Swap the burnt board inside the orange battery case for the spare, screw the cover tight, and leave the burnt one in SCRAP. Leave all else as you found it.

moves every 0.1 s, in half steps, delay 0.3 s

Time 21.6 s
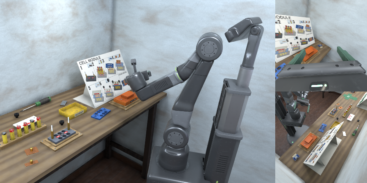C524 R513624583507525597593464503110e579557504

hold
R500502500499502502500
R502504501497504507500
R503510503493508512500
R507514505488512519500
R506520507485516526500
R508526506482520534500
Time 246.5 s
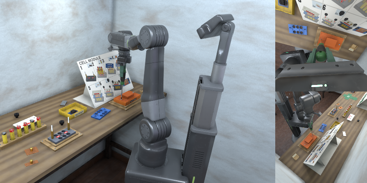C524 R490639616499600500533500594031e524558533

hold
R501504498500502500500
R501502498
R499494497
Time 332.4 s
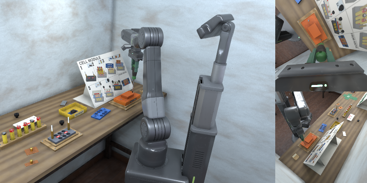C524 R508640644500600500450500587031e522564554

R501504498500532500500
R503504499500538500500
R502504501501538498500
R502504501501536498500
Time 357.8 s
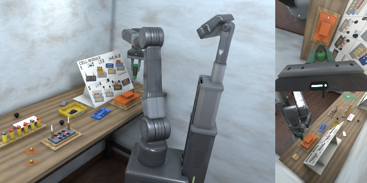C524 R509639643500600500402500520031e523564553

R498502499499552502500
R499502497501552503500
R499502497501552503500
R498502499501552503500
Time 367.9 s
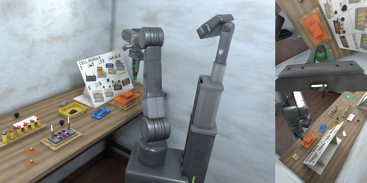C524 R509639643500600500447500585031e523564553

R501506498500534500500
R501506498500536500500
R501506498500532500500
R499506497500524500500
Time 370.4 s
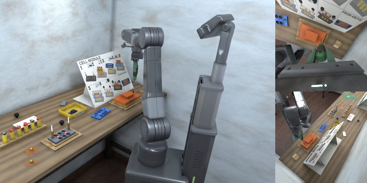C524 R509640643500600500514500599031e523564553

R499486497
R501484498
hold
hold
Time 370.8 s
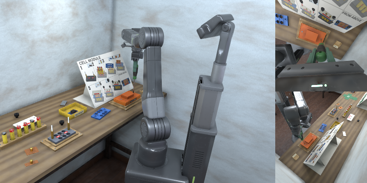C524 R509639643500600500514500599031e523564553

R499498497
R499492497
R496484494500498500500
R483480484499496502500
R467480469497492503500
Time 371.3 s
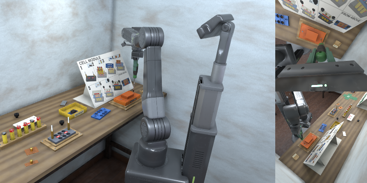C524 R509637643500600500514500599031e523564552

R446486452493486506500
R426492437493482508500
R413496428490478509500
R406502423489476511500
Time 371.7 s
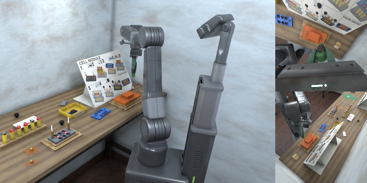C524 R505633640499600499510501599031e522563550

R404506422491478511500
R403506419491478511500
R403506419490476513500
R403506419490476513500
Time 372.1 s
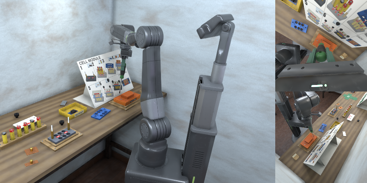C524 R486633625494599491494508599031e520561543

R402506423492478514500
R398506428492478514500
R395506435492476514500
R391506444494476515500
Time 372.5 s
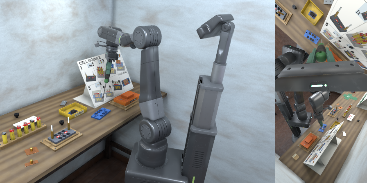C524 R465635607487598483475513596031e517560538

R387506454493478517500
R383504465493480517500
R381504479493478517500
R379504489495478517500
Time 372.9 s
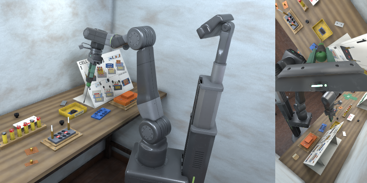C524 R441636593481595475457515589031e510562537

R378504497494480519500
R378504502494480519500
R379506505496480520500
R379506505496480520500
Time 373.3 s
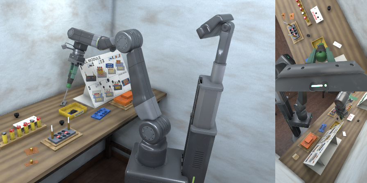C524 R418637588476592468443513581031e495568543

R388510504497482518500
R402520503498484516500
R428532501499488513500
R454544503499494508500
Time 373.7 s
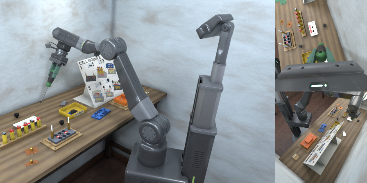C524 R391639589470587460429507570031e477582551

R478548502500498506500
R494548500
R501534498
R503522499
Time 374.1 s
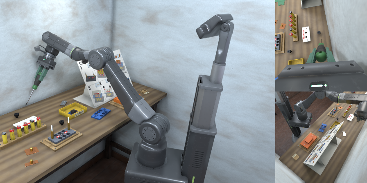C524 R371646589466583455421501562031e464595556

R503510499
hold
hold
hold
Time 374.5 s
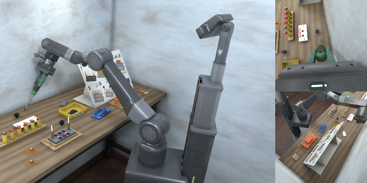C524 R370654590465582455421500562031e464597557

R501498498
R504504502501500498504
R510514508504500495500
R517526518509500493500
R526540530518500488500
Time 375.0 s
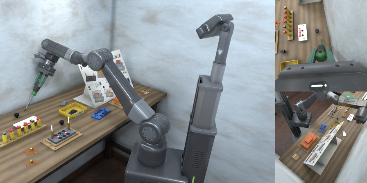C524 R370655590465582455421500562031e463597557

R529552534522500483504
R528554531519500484500
R526554530519500486500
R524556527516500487500
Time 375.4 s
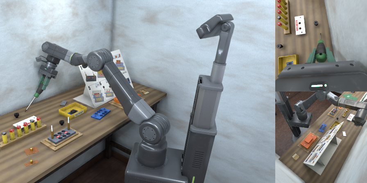C524 R374662595470588463421500562032e463597557

R520558521515500489500
R515560515512500492500
R514552512509500493500
R511546511
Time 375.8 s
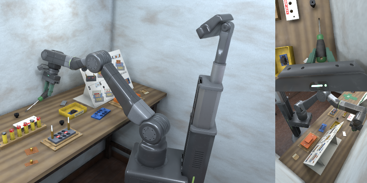C524 R379675602480594473421500562032e461600558

R508534507505500498500
R505518504505500498500
R504506500
hold
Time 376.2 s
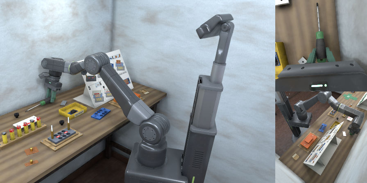C524 R382687605483596478421500562032e459603559

R503500499
hold
hold
R501498498
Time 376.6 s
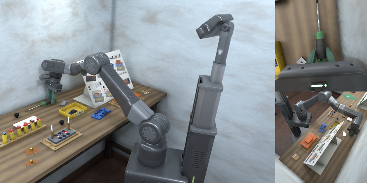C524 R382688605483597480421500562031e459603559

hold
hold
hold
R503498499500500500525
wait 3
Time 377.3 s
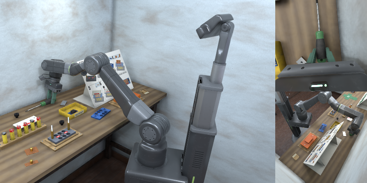C524 R382688605484597480421500562031e459603559

hold
hold
hold
hold
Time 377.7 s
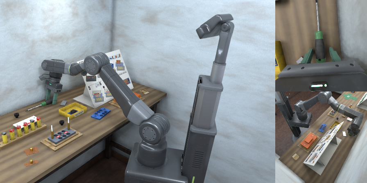C524 R382688605484596479421500562056e459603559

hold
hold
R502498496
hold
R503496497
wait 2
R501490498
R501478498
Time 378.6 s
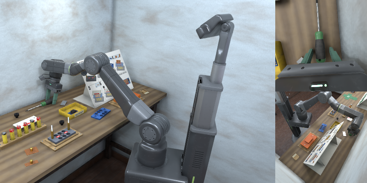C524 R382688605484597479421500562056e459603559

R503458497503500499500
R507440494504500500500
R516426483508500501500
R527418472514502502500
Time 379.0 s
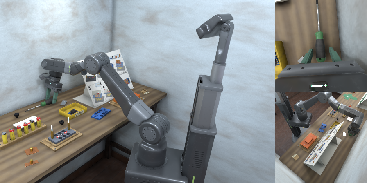C524 R382686605484597479421500562056e460602559

R541414458522502505500
R551418450527502507540
R558420444530504512540
R559424440527504518540
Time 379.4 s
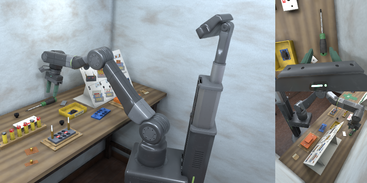C524 R385671602483598486422495562056e466592553

R555432445524502521540
R547444454520502519526
R533460468515502515500
R522474479510500508500
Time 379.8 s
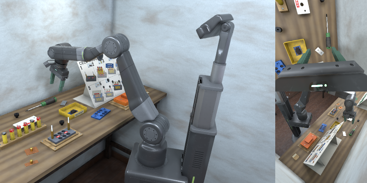C524 R397653590474596507425475561083e486570535

R511488489505500504500
hold
hold
hold
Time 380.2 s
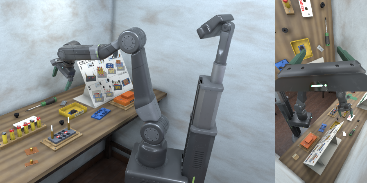C524 R405644582463591519429459557109e502562526

hold
R502500501
hold
hold
hold
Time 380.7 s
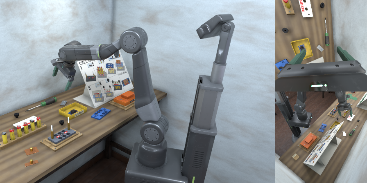C524 R405643582462591520429458557109e503562526

hold
hold
hold
hold
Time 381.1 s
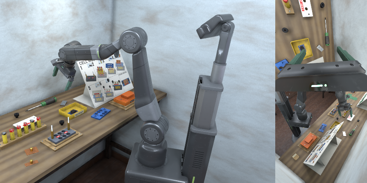C524 R405644582463591520429458557109e503562526

hold
hold
hold
hold
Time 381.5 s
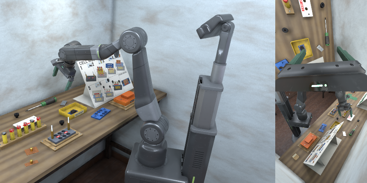C524 R405644582463591520429458557109e503562526

done
